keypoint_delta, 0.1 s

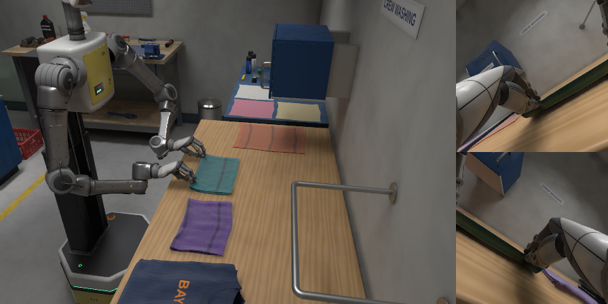R -152 909 1303, 81 58 -12, 57 -82 -8, 0, tips 17 41 135, 26 54 136, 6 55 136, -11 52 132. L -122 908 1508, 81 58 -12, -57 82 8, 0, tips 17 -44 135, 27 -57 136, 6 -57 136, -12 -52 132. Base. Camera 1749, 0 51 86, 100 -1 0

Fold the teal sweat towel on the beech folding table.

R492512501504497499503496499t504537483i493479490m499490494r500500500 L492512502503497499502496499t505465483i493522490m499512493r500500500 B500500500
